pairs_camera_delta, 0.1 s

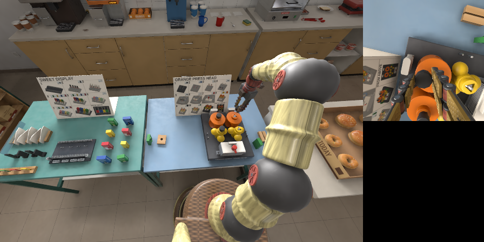R 378 -92 917, 0 53 85, 34 80 -50, 34. Base. Camera 926, 0 -53 -85

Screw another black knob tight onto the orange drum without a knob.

position x=-7 y=+17 z=-12 rotation rx=-0.1 ry=-12.1 rz=-19.0 grip=-9 | base forward=+0 left=+0 turn_left=+0.0
